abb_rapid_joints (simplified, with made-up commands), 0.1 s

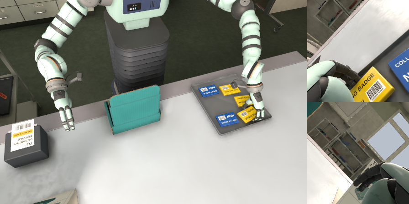R joints 25 53 7 104 53 -58 34, 610 -412 949, 53 0 -85, 85 0 53, 43, tips 13 12 104, 18 67 105, 3 68 105. L joints 85 51 -91 58 81 -45 63, 710 300 800, 0 0 -100, -99 -15 0, 51, tips 13 -8 104, 18 -72 106, 3 -72 105. Torso joints 194. Base. Camera 1017 -295 1541, -55 23 -81, 35 94 3
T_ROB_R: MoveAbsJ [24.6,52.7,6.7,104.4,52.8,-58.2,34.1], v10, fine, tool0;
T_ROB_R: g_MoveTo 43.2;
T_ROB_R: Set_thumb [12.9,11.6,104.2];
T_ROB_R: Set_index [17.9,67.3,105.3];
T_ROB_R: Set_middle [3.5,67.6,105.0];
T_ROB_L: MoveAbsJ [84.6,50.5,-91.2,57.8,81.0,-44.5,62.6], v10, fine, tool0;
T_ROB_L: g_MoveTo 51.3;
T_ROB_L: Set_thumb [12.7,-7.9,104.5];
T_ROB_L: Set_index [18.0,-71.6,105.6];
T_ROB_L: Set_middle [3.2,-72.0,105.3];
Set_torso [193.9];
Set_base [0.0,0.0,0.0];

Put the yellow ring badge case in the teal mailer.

T_ROB_R: MoveAbsJ [24.4,52.7,6.9,104.6,52.8,-58.3,34.2], v10, fine, tool0;
T_ROB_R: g_MoveTo 43.4;
T_ROB_R: Set_thumb [13.1,11.3,104.2];
T_ROB_R: Set_index [17.9,67.7,105.3];
T_ROB_R: Set_middle [3.5,67.7,105.0];
T_ROB_L: MoveAbsJ [86.9,53.4,-90.9,63.1,81.2,-48.2,65.9], v300, fine, tool0;
T_ROB_L: g_MoveTo 36.5;
T_ROB_L: Set_thumb [13.6,-22.3,103.4];
T_ROB_L: Set_index [17.8,-62.7,105.3];
T_ROB_L: Set_middle [3.2,-67.1,104.9];
Set_base [0.0,-0.1,0.0];
